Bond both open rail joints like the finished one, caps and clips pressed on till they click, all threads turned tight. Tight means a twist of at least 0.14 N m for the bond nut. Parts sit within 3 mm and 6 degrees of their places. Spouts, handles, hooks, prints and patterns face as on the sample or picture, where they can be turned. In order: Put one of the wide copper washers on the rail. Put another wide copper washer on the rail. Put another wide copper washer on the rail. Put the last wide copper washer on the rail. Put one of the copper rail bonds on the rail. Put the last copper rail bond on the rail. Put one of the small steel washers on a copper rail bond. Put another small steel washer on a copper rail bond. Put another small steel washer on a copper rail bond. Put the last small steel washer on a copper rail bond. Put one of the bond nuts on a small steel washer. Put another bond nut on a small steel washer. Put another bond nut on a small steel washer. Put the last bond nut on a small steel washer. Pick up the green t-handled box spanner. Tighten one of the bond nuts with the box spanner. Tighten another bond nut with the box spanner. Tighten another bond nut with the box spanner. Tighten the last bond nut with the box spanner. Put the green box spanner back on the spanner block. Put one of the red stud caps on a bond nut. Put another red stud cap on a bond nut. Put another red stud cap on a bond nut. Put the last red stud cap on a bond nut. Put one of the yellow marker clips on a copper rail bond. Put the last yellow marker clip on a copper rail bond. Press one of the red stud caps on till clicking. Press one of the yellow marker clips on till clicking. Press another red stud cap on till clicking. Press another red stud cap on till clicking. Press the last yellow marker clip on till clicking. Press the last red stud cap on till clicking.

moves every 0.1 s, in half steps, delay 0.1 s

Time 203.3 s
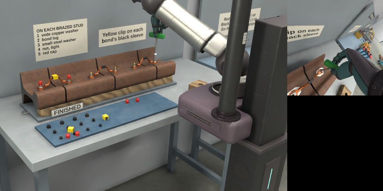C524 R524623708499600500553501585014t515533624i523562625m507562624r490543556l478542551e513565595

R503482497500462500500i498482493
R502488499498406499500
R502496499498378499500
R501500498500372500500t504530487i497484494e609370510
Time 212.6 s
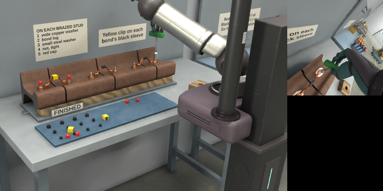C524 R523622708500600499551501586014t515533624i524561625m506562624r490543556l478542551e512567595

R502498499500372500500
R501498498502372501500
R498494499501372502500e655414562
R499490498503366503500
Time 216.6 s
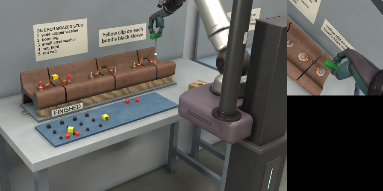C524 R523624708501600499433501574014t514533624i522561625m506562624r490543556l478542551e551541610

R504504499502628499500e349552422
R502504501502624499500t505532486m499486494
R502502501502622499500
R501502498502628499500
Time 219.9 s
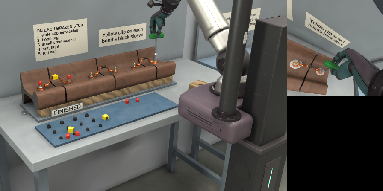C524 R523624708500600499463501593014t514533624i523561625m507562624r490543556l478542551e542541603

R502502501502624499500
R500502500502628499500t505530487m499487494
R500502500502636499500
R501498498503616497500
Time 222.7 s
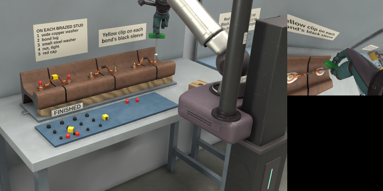C524 R524624708499600499506501600014t515533624i523561625m507562624r490543556l478542551e526549596

R501502498503630497500
R503502497503598497500e453610526
R503502497501556496500
hold
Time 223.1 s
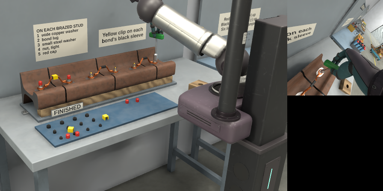C524 R523624708500600500565500576014t515533624i523561625m507562624r490543556l478542551e511570596

hold
hold
hold
R502494501
R502486501500494500500
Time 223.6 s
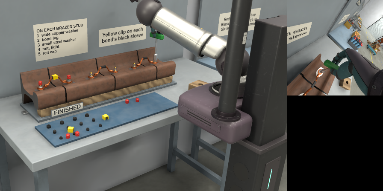C524 R523624708500600500569500572014t515533624i523561625m507562624r490543556l478542551e511573597

R502484501500454500500
R502486499499410502500
R501492496499380502500
R501498496502372501500
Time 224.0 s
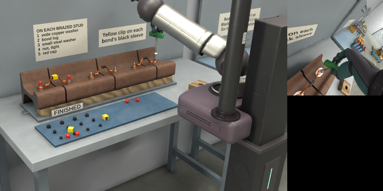C524 R523622708500600499552501585014t515533624i523561625m507562624r490543556l478542551e512566595

R501500498502372501500e629374528
R500498500502374501500
R500494500502370501500
R500490500503364503500e643466582
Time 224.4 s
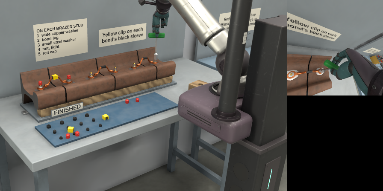C524 R523623708501600498482502598014t515533624i523561625m507562624r490543556l478542551e531545597

R499488498503358505500
R499490498501354504500
R502496499501374504500
R504508499501418504500
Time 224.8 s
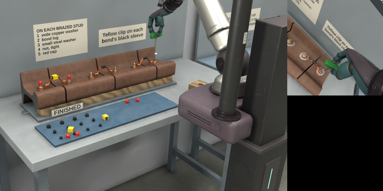C524 R523622707502600499418502557014t515533624i523561625m507562624r490543556l478542551e552543611

R504514499501482504500
R502512499499552502500e474476466
R501504498500604500500e444454426
R503504497498630499500
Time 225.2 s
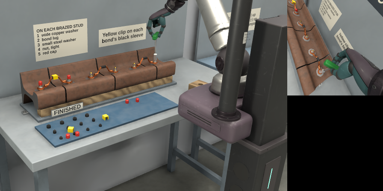C524 R523624708500600500406500535014t515533624i523561625m507562624r490543556l478542551e557546617

R502506499500638500500
R504506499500634500500e372514414
R504506501502628501500
R504504499502624499500
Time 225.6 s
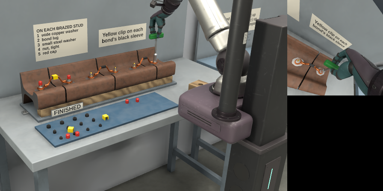C524 R523624708500600499455501589014t515533624i523561625m507562624r490543556l478542551e542541603

R502504499502622499500
R501502498502628499500e365644470
R501502498502636499500
R501496498503618497500
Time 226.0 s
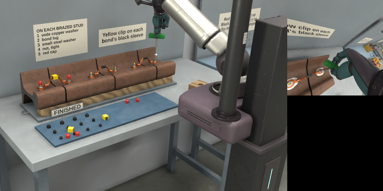C524 R524624708499600499523501597014t515533624i523561625m507562624r490543556l478542551e518557594

R501488498501576496500
R502484499501512498500
R502484499500442500500
R502490499500396500500
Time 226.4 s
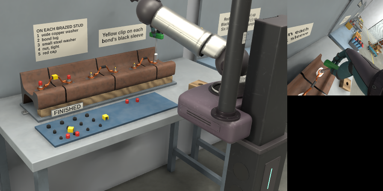C524 R523623708500600500566500575014t515533624i523561625m507562624r490543556l478542551e511571597

R503496497500374500500e582370490
R502500499500372500500
R501500498502372501500
R500496500502372501500
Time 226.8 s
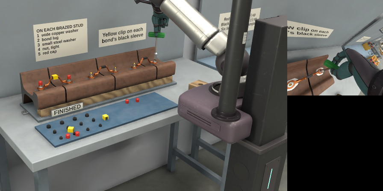C524 R523623708500600498509502600014t515533624i523561625m507562624r490543556l478542551e522552594

R499492498503368503500e649446575
R498488499503362503500e631486587
R498488499503356505500e608522597
R501492498501358504500e585552605
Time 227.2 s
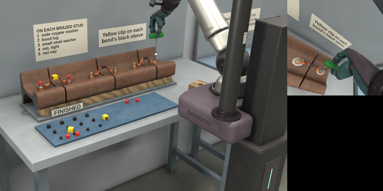C524 R523623707502600498439502579014t515533624i523561625m507562624r490543556l478542551e546541605

R504502499501394504500e555554584
R507514498501446504500
R504514499499520502500
R501508498499580502500
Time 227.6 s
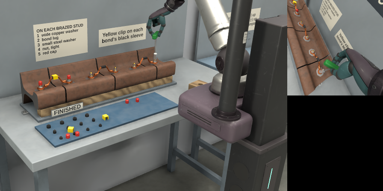C524 R523623708501600500404501527014t515533624i523561625m507562624r490543556l478542551e557548619

R501504498500620500500
R503506497500636500500e406468405
R504506499500636500500
R504506499500630500500
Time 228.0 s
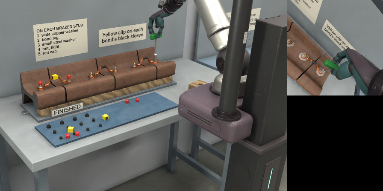C524 R523624708501600499431501573014t515533624i523561625m507562624r490543556l478542551e549541608

R504506501502626499500e348570428
R502504499502624499500
R501502498503624497500
R501502498502628499500t504530487i498485494e383648486
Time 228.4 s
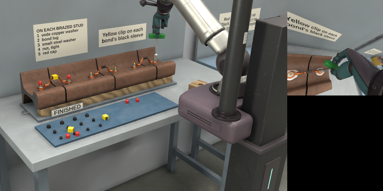C524 R524624708499600499498501600014t515533624i523561625m507562624r490543556l478542551e526549596

R501502498503628497500
R502502499503598497500
R502502499501558496500
hold
